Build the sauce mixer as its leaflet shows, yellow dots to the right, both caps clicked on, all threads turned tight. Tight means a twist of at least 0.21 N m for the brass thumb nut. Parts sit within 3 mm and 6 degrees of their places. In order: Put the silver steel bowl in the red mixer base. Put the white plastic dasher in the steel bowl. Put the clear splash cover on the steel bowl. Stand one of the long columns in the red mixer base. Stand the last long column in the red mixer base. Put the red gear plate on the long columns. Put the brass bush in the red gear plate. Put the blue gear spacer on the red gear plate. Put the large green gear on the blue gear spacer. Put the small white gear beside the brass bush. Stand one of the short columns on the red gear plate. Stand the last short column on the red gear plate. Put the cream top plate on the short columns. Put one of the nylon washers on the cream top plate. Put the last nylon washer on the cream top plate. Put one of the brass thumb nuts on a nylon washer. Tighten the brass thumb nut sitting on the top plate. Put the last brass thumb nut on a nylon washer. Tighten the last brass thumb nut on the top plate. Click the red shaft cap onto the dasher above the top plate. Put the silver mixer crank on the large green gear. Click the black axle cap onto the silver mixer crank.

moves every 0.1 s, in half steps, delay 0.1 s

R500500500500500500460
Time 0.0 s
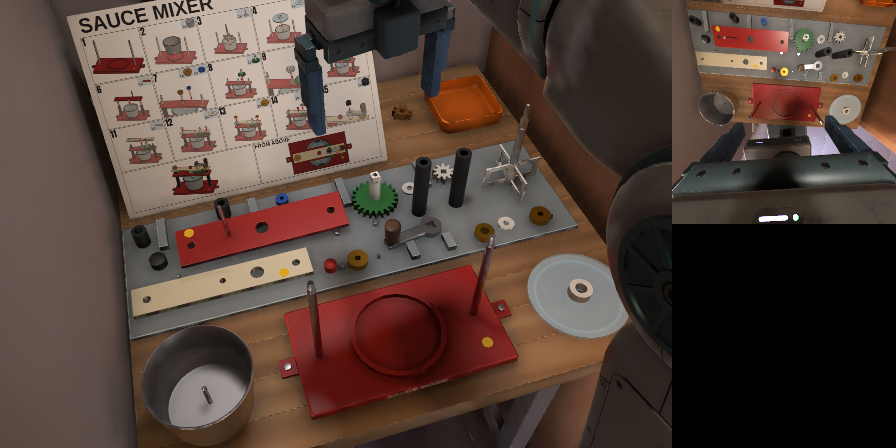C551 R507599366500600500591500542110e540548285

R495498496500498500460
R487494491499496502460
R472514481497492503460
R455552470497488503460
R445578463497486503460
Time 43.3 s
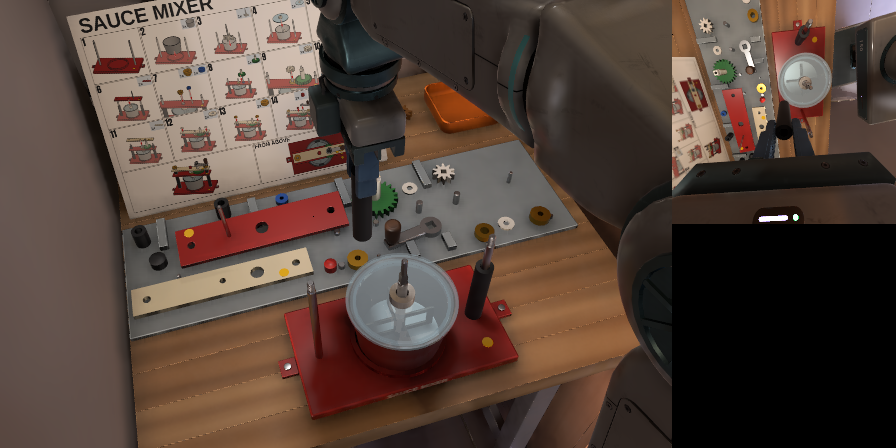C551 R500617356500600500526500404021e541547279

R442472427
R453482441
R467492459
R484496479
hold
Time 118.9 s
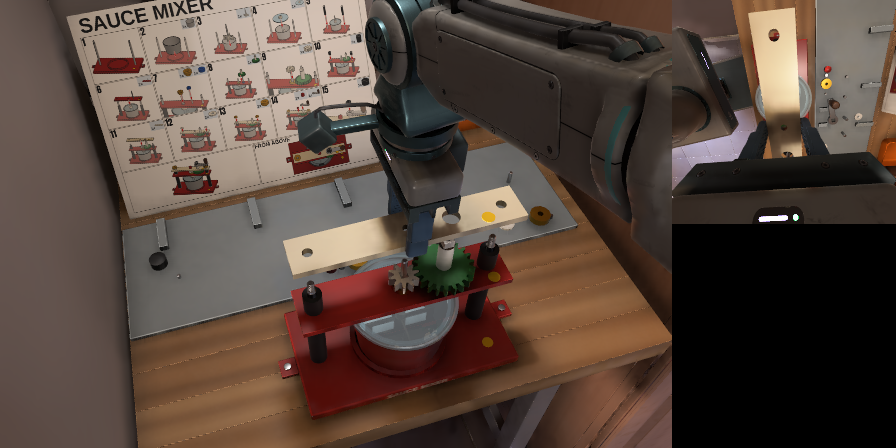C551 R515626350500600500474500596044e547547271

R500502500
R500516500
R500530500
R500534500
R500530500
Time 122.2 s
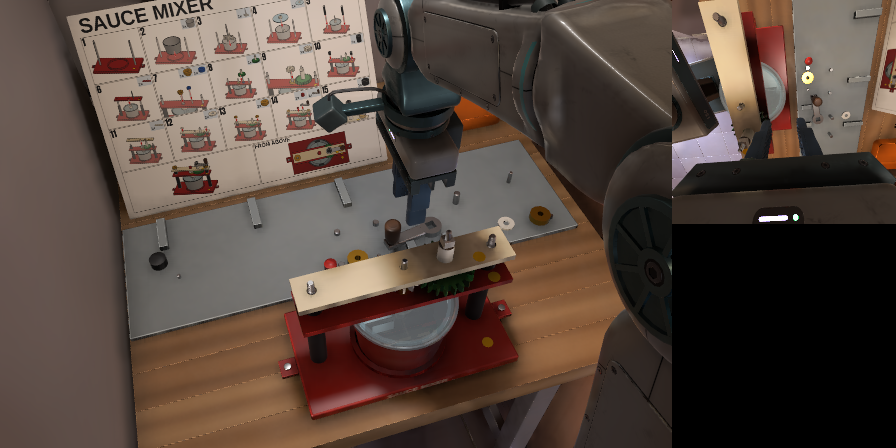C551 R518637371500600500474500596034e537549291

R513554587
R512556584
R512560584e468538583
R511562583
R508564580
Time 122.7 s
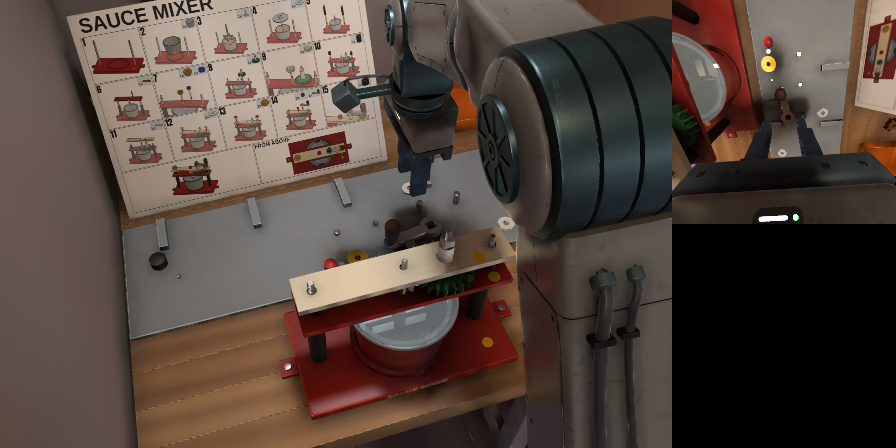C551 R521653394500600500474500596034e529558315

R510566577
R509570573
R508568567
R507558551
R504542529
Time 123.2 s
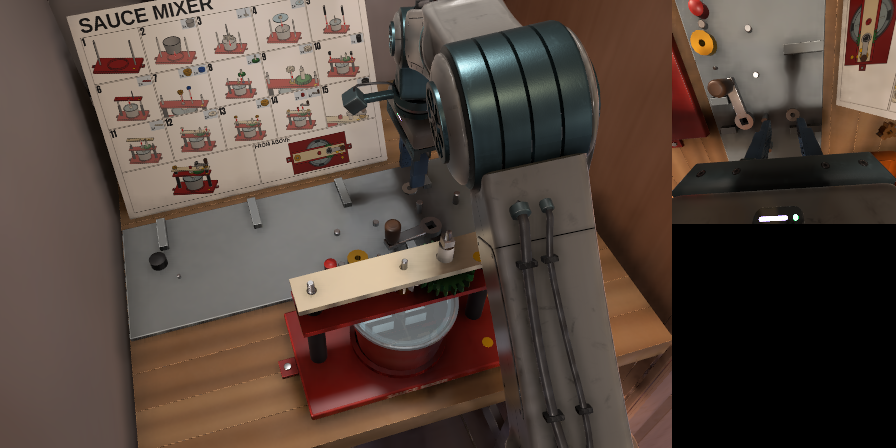C551 R524671413500600500474500596034e527572334

R501522511
hold
hold
hold
hold
R500516500
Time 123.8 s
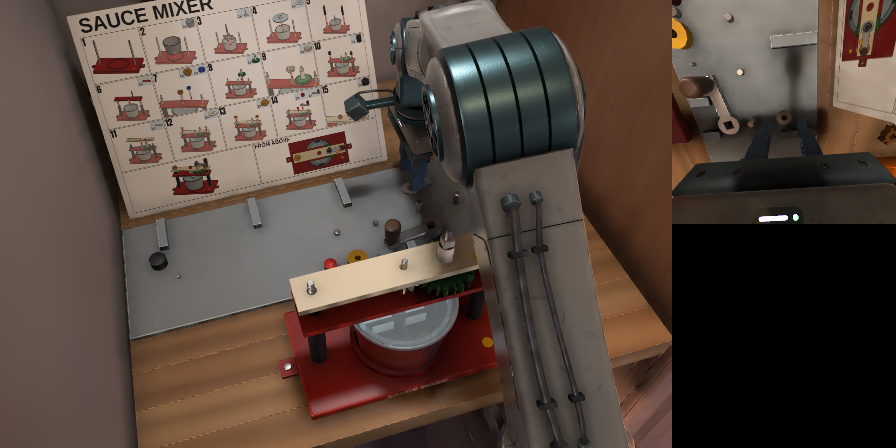C551 R524673414500600500474500596034e527574336

R500530500
R500530500
R500520500
hold
R500504500
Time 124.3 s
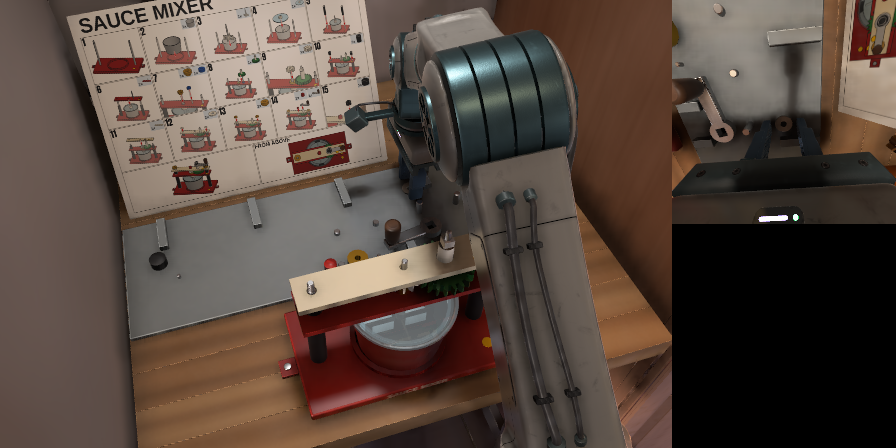C551 R524679414500600501474499596034e526576338

R500500500498500499497
hold
R500500500500500500497
hold
R500500500500500500497
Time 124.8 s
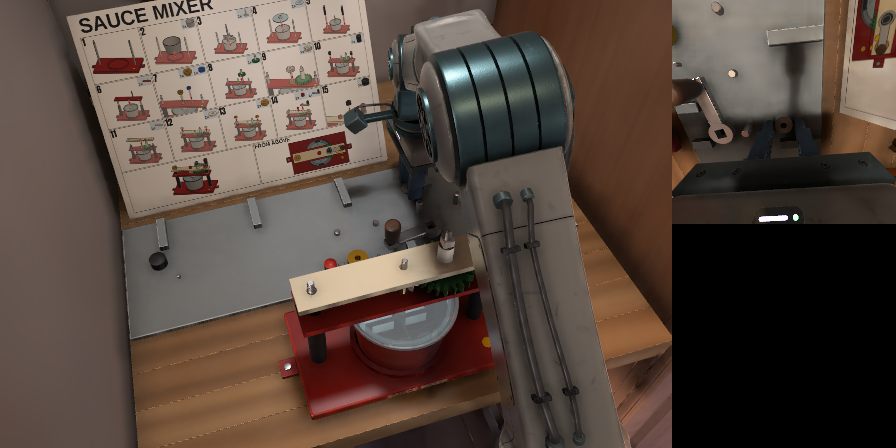C551 R524679414500600500474500596028e526577338

hold
R500500500500500500497
hold
R500498500500500500497
hold
hold
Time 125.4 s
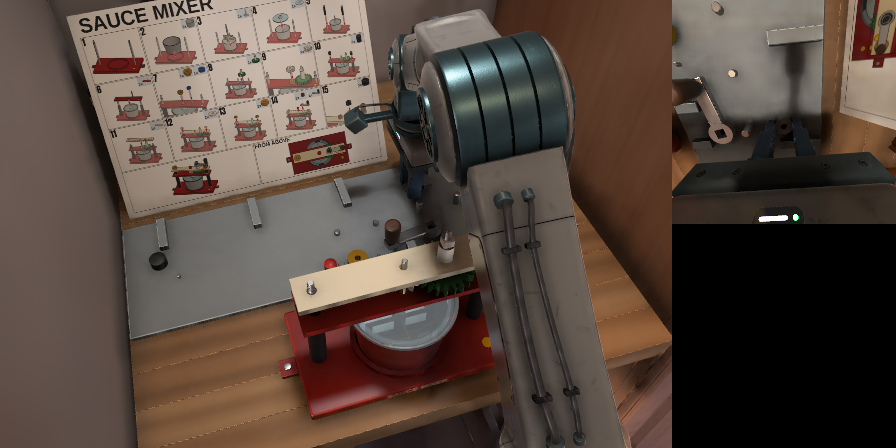C551 R524679414500600500474500596022e526577338

hold
R500474497
R495448490
R484430466500502500500
R472426440500506500500
R465428423500508500500
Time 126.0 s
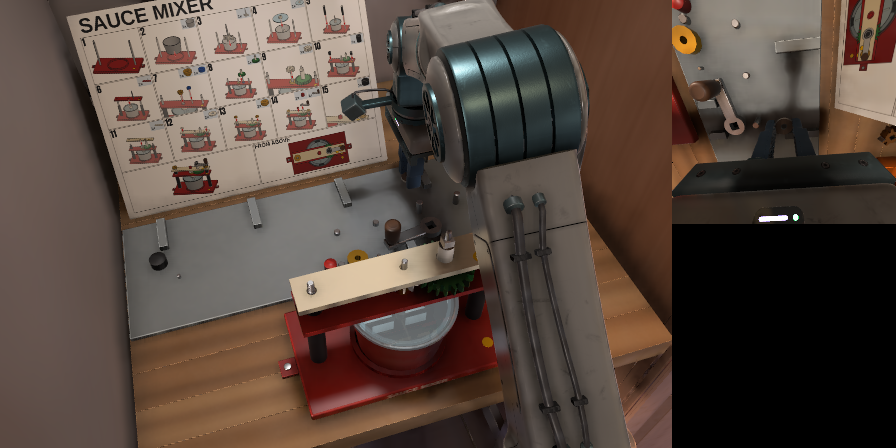C551 R522670411500600500474500597022e527571333

R461434417500508500500
R459442415500510500500
R459444412498510499500
R457446411498508499500
R457448411500508500500
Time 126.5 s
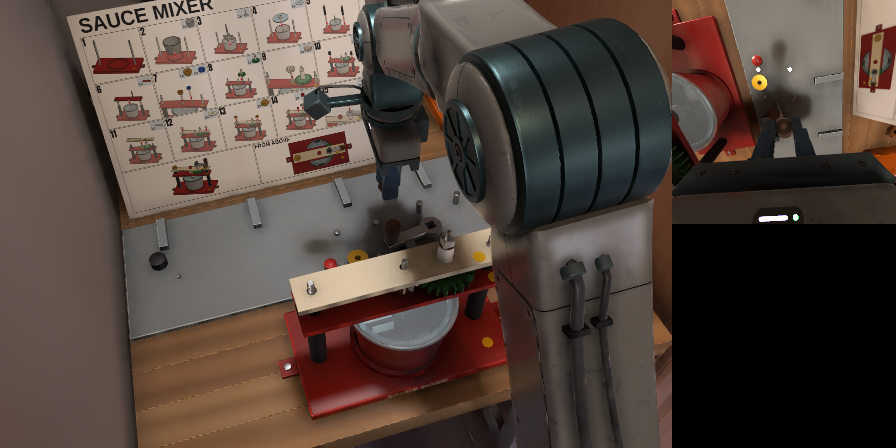C551 R511651387501600501483499599022e528555306

R457448408499510502500
R457450408497510500500
R457452408497510500500
R457454408498510499500
R457456408498510499500
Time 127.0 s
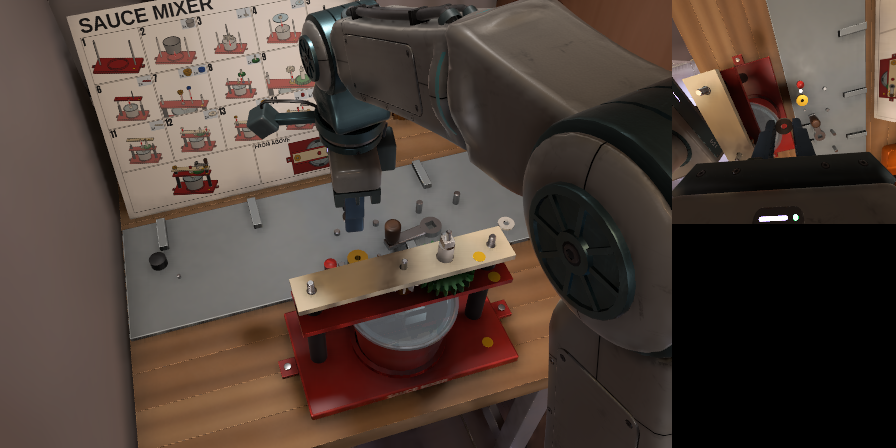C551 R500639365500600501491499600022e534549289

R457460411500508500500
R464474428499506502500
R476486448497506500500
R488494474
hold
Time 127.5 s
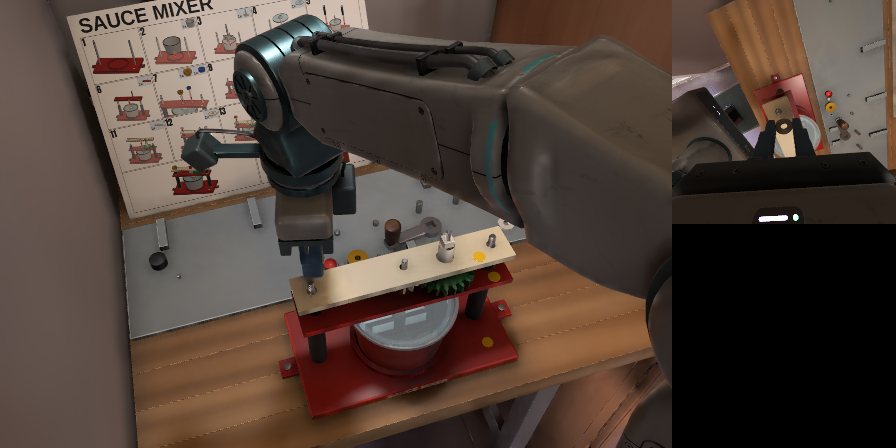C551 R490630343500600500499500600022e542547277

hold
hold
R500518500
R500536500
R499536502
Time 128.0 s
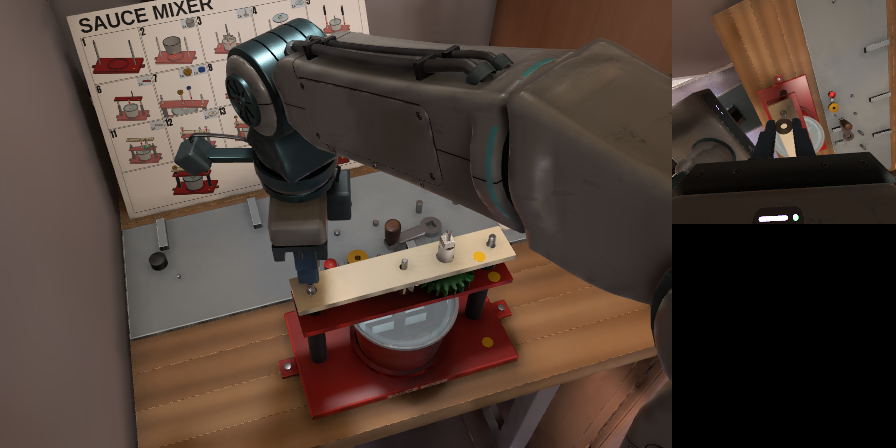C551 R490633343500600500499500600022e541547278

R500526500
R500518500
R500516500502500501500
hold
hold
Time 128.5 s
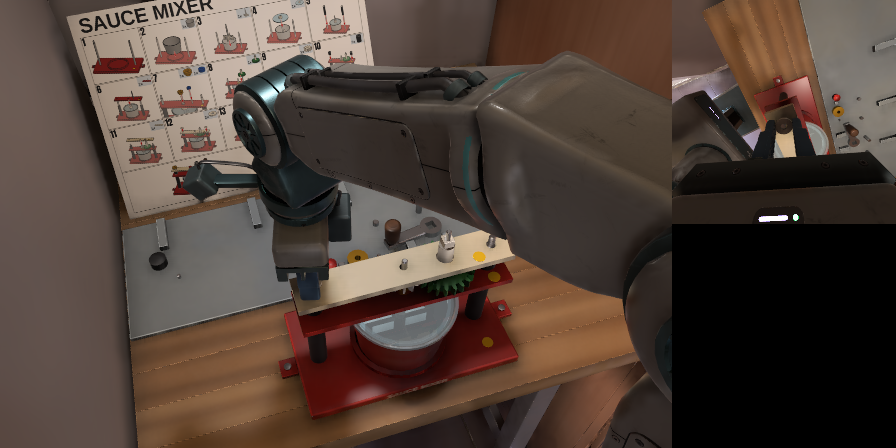C551 R489639343500600500499500600022e540547279

hold
R500500500
R500502500
R500510500
R500516500
R500512500
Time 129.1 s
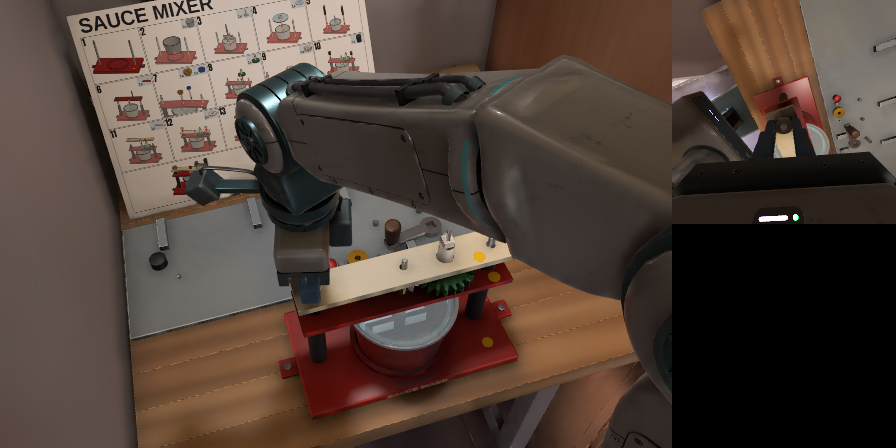C551 R489641343500600500499500600022e539547279

hold
hold
R500500500500500500510
hold
hold
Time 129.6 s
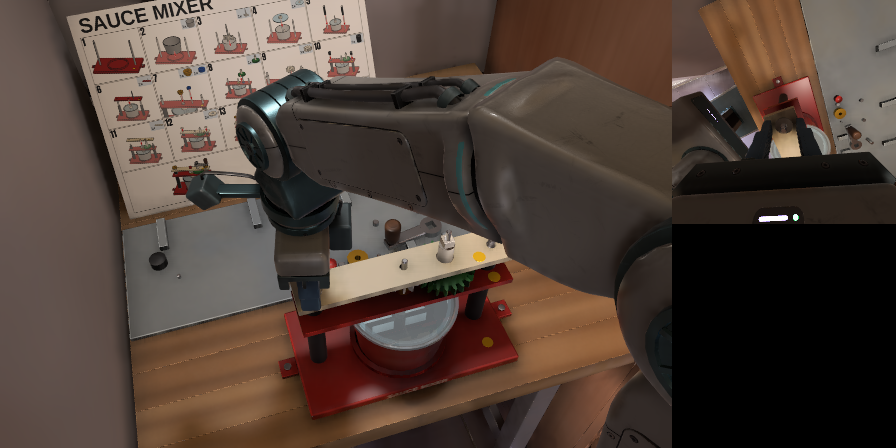C551 R489641343500600500499500600032e539547279

hold
R503474503
R509450508
R538448527500504500500
R564462549500508500500
R579486565500510500500
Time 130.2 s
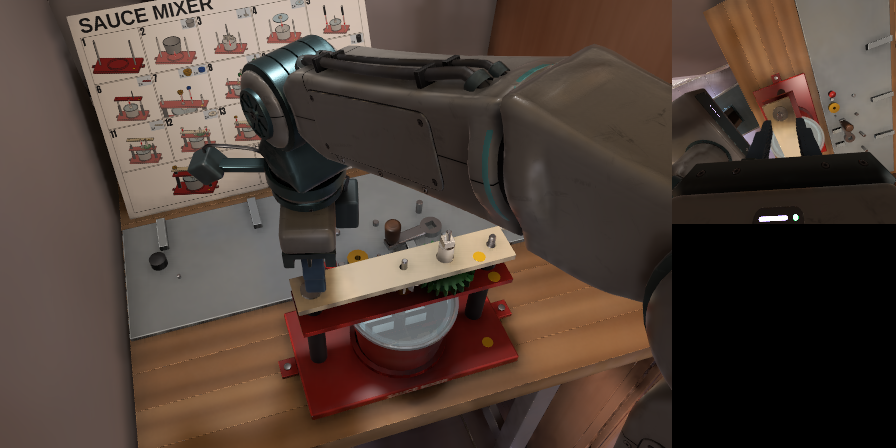C551 R495632347500600500501500600032e542547277

R585508567500510500503
R585524567500508500500
R583532566498508499500
R582536564501510498500
R580542563501510498500
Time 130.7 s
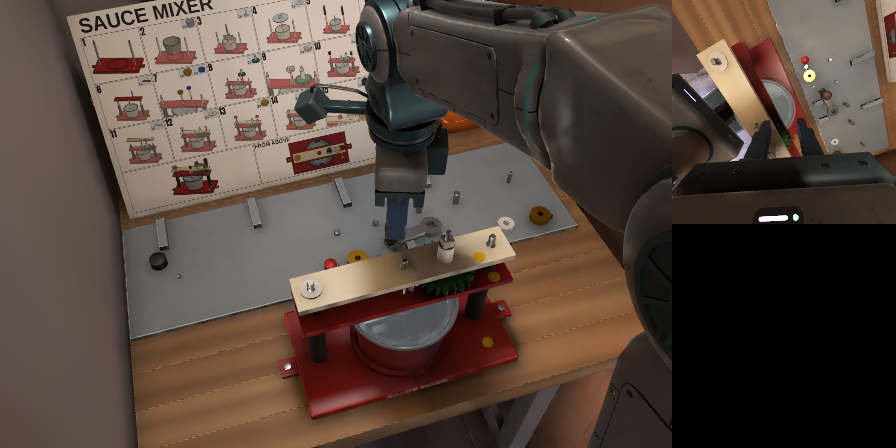C551 R517636364500600499510501600035e539548286

R582546562501508498500
R579550562500508500500e478516563
R576552559500508500500
R573556559501508498500
R574560558501510498500
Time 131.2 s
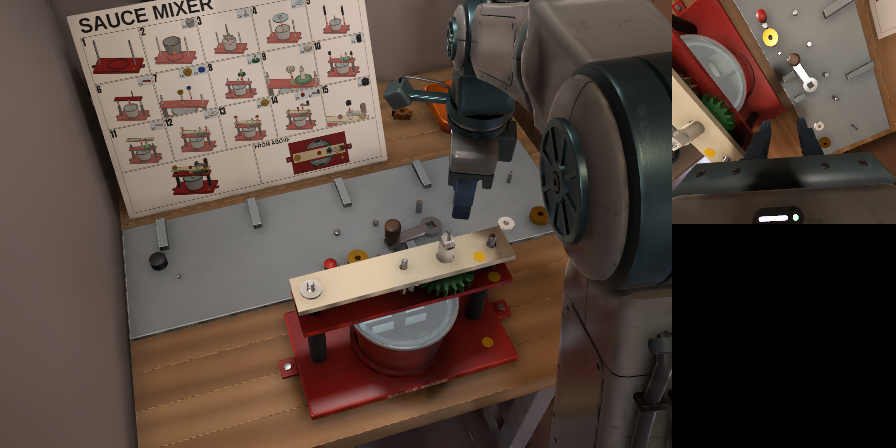C551 R539650381500600499517501598035e535553304

R571564555503508500500
R565572550502506501500
R556574542500506500500
R538566530
R520552517503502500500
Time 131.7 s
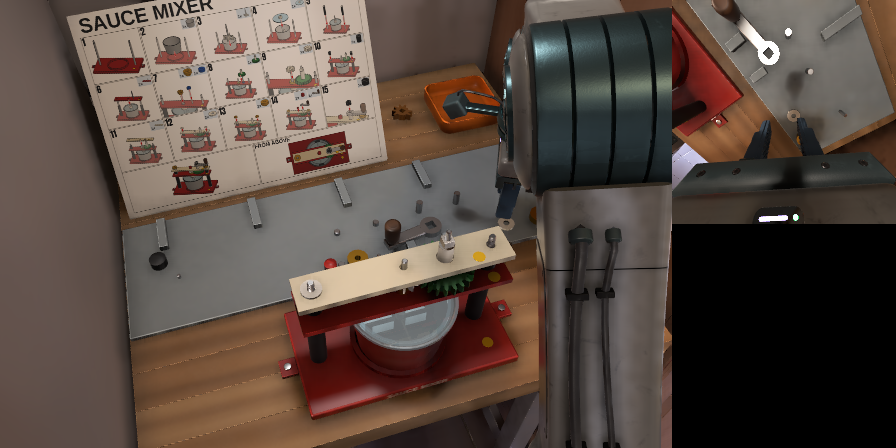C551 R556668394500600499524501597035e536563324

R508528506503502500500
hold
hold
hold
R500516500
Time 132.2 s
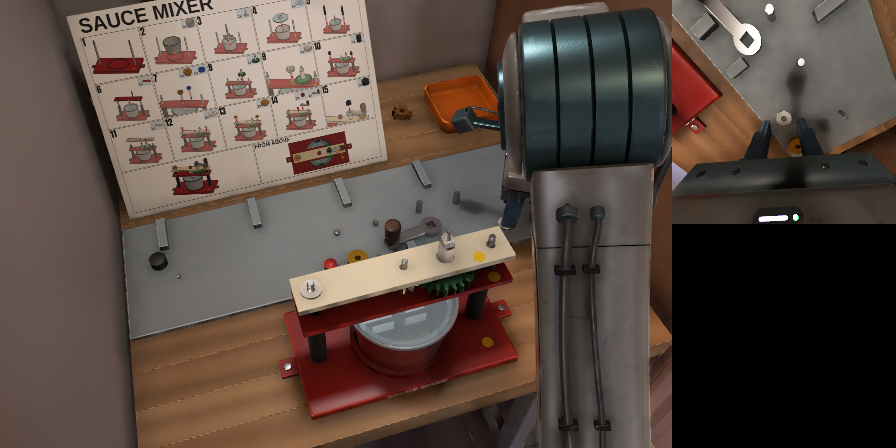C551 R558673395500600500525500597035e536564326

R500530500
R500530500
R500518500
R498510499
hold
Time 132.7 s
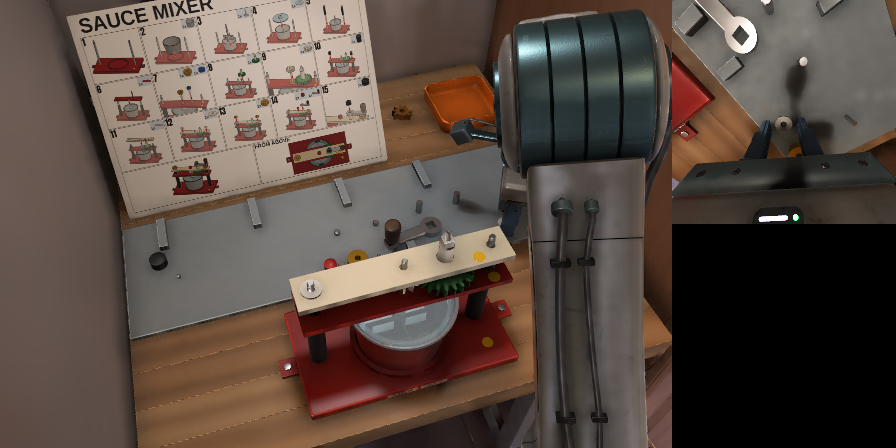C551 R558679395500600500525500597035e536566329

R500500500
R500498500500500500497
hold
hold
R500500500500500500497
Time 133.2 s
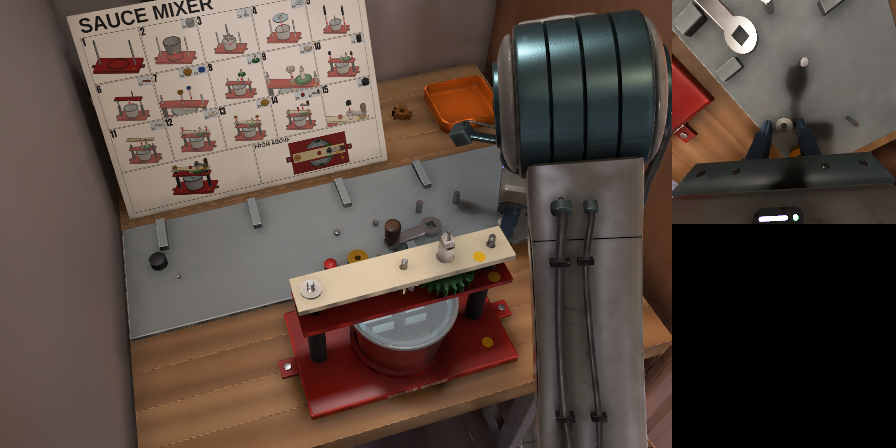C551 R558679395500600500525500597032e536566329

hold
R500500500500500500497
hold
R500500500500500500497
hold
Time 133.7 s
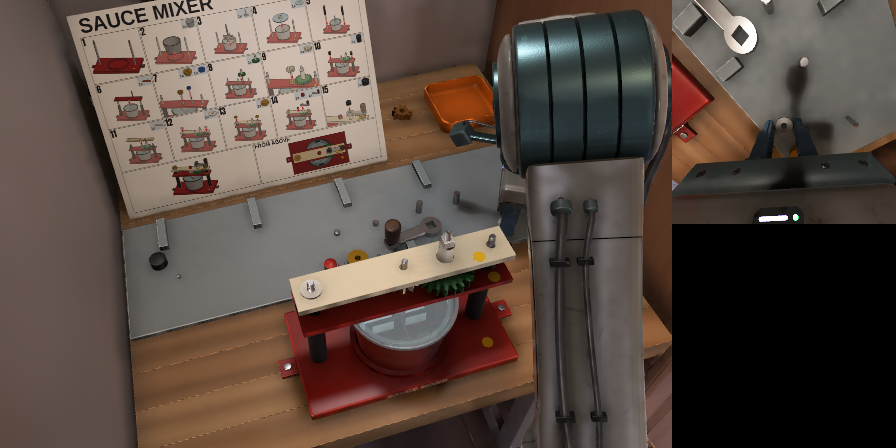C551 R558679395500600500525500597023e536566329

R500500500500500500497
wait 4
R500474500
R500446497
R495420485e494470455
R488408474
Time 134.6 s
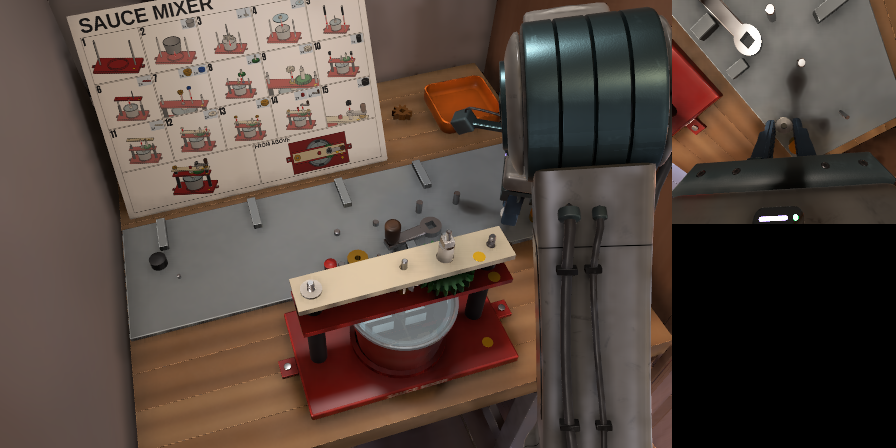C551 R558669394500600500525500597023e536562323

R481406460
R477410449
R472416440
R469422432
R467428427
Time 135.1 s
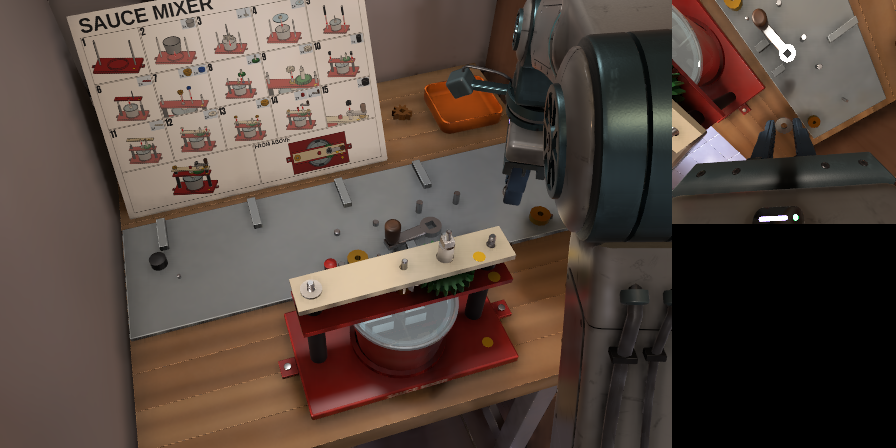C551 R551645380500600501525499597023e538551300

R465432423
R462438421
R462446421
R469464434
R478482452
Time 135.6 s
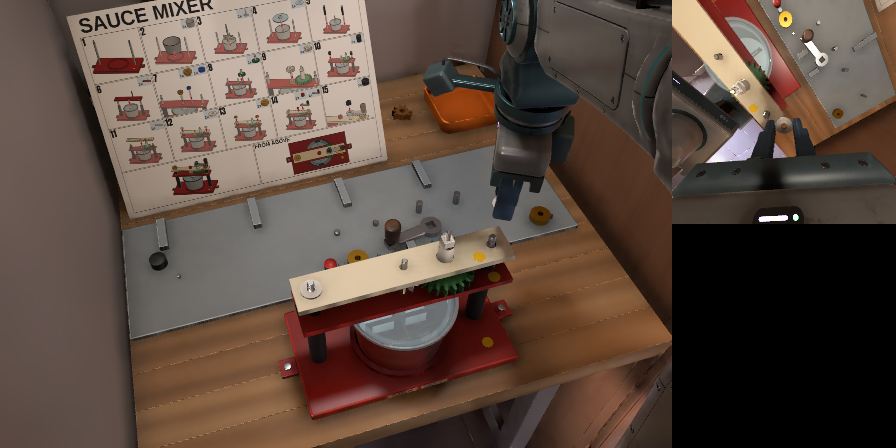C551 R541630360500600501525499597023e548547275

R488494477
R497498492
R500502500
hold
hold
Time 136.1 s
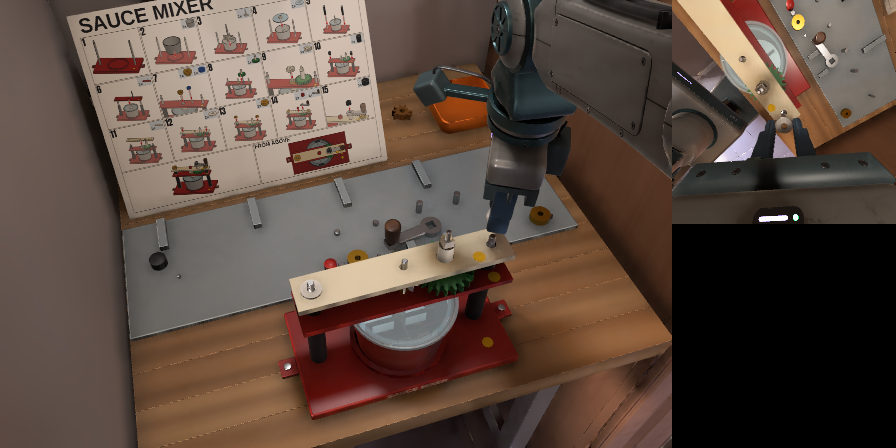C551 R540630357500600500525500597023e549547273

hold
R500518500
R500534500
R500534500
R501526498
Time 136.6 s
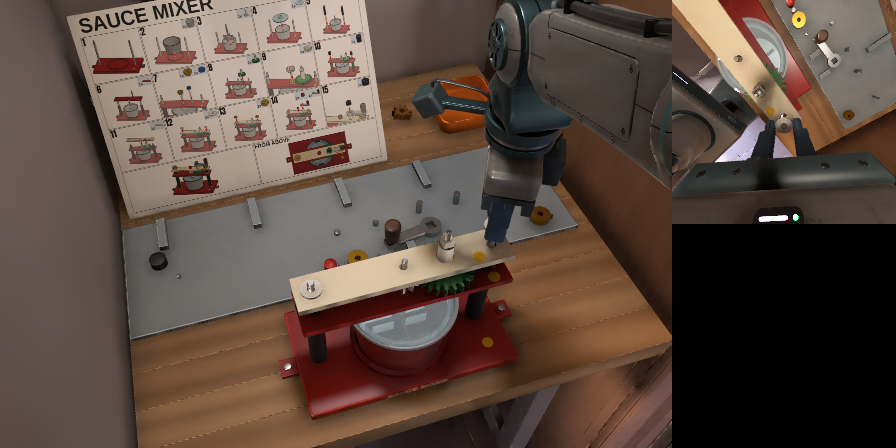C551 R540635357500600500525500597023e548547274

R501520498
R500514500
R500508500
hold
hold
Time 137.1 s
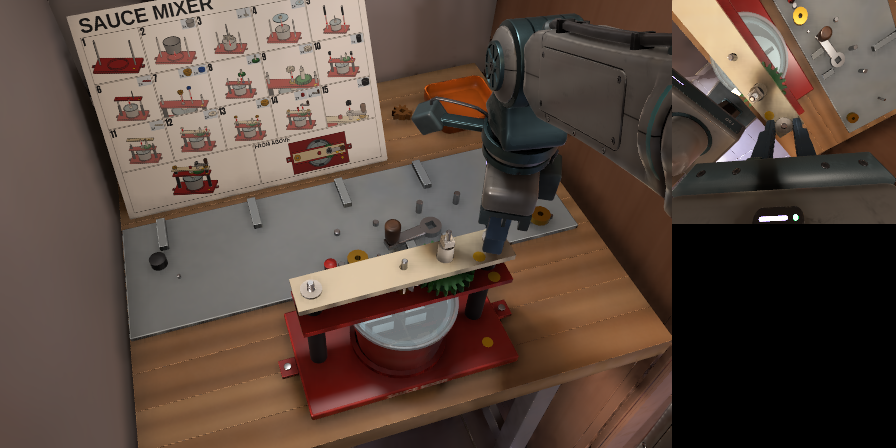C551 R540638357500600500525500597023e547547275

hold
R499510502
R500518500
R500514500
hold
hold
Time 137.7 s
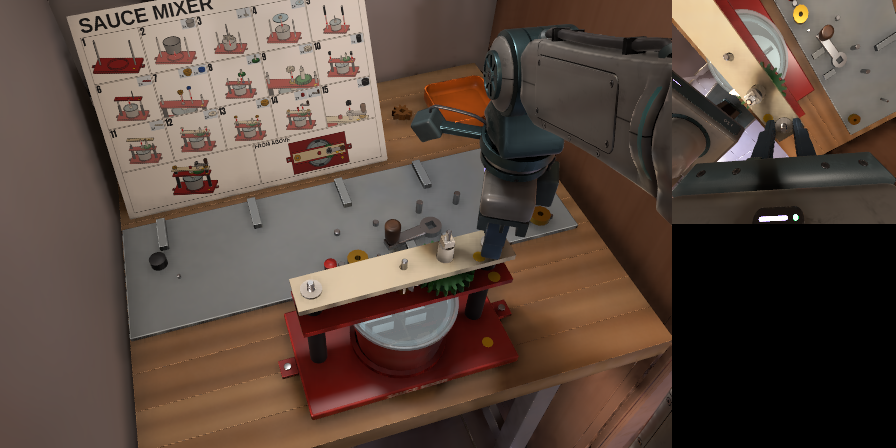C551 R540641357500600500525500597023e547547276

hold
R500500500500500500509
hold
hold
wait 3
R499478502
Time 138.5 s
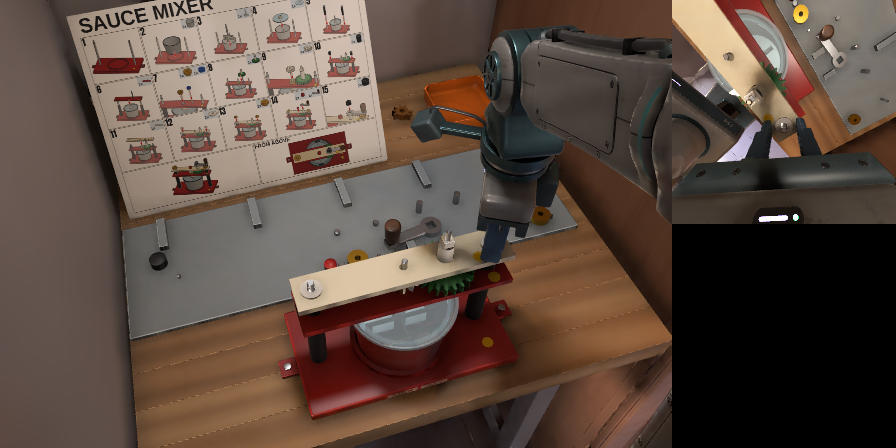C551 R540641357500600500525500597032e547547276

R496456507
R487452531500500497500
R475464557498500493507
R459494573497500492500
R448526571497500492500
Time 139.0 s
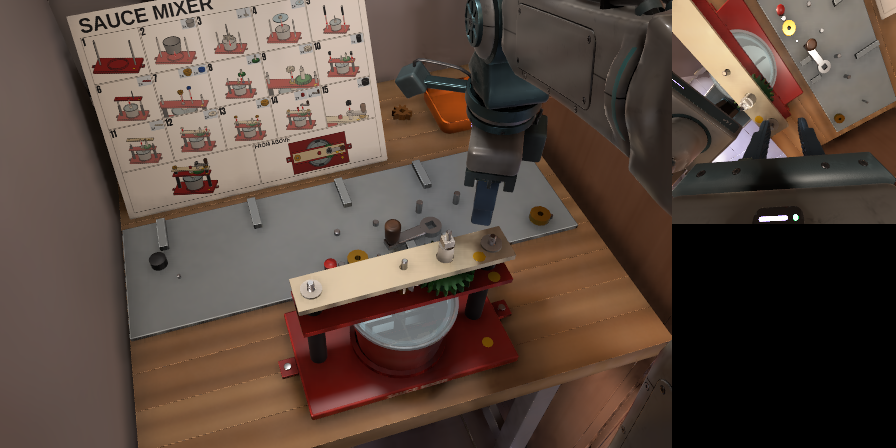C551 R535632367504600499525500597039e542548284

R441548560498500493500
R437560549499500492500
R436564535499502492500
R434568522499502492500
R431570513500500494500
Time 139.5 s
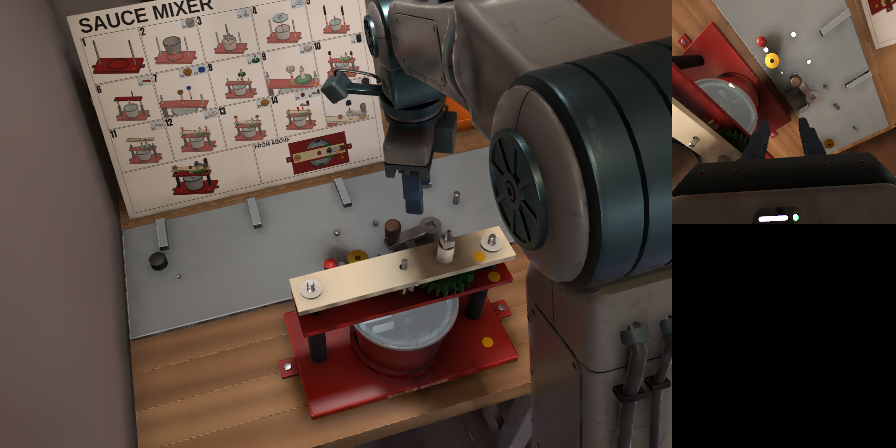C551 R520646379511599497526500597039e531552300

R432574505500500494500
R438574499500500494500
R444572495e448528527
R461562493500500497500e459524520
R478546495e476518516
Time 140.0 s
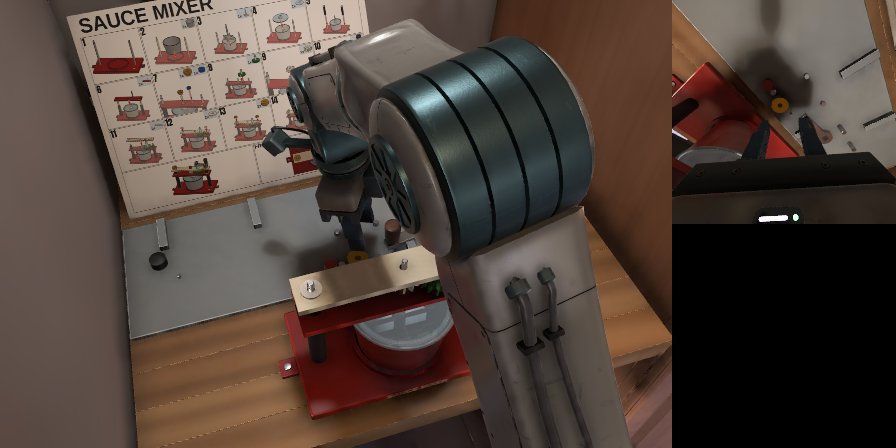C551 R502667379517599496526500597039e515561312

R493524499
R498506499
hold
hold
R503506500500508500500
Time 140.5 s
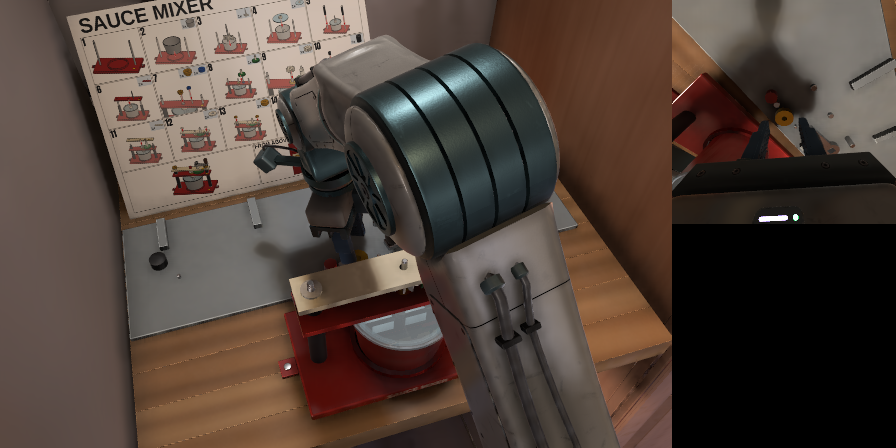C551 R501670379517599496526500597039e514562313

R503516500500516500500
R504524501500520500500
R506528500500518500500
R505526497
R504520498
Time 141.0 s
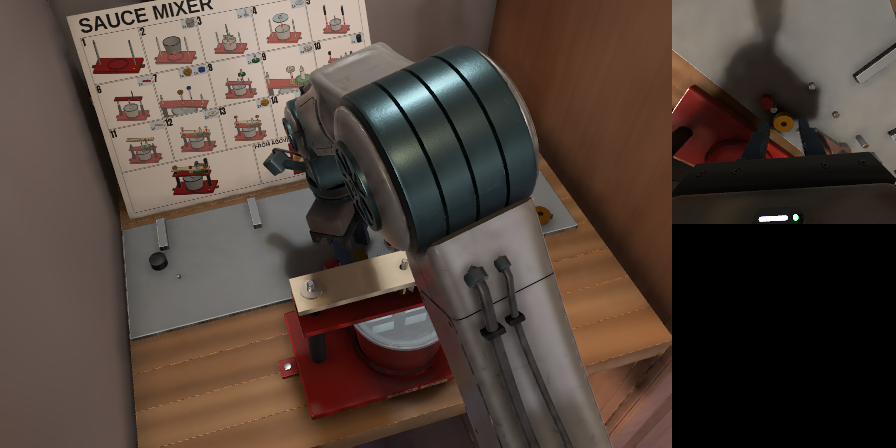C551 R503676379516598493539500592039e512564316

R503512500
hold
hold
R498500499500500500461
hold
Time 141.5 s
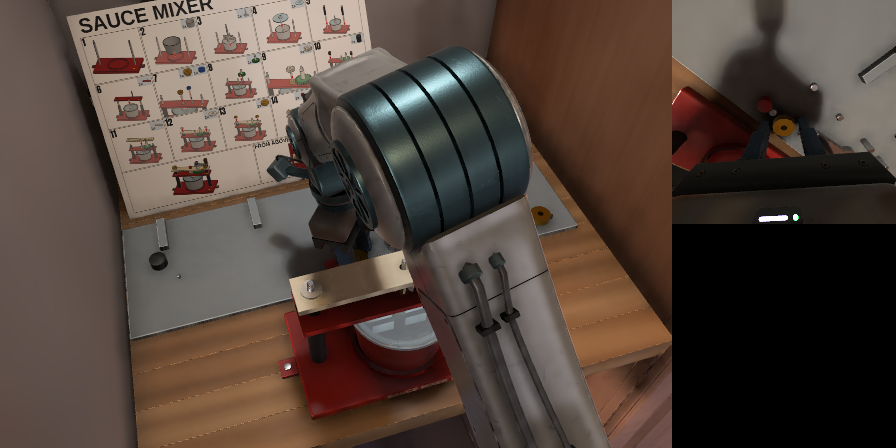C551 R503678379516598493539500592029e511565316

R500500500
hold
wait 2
R500476500
R498450499
R497424492
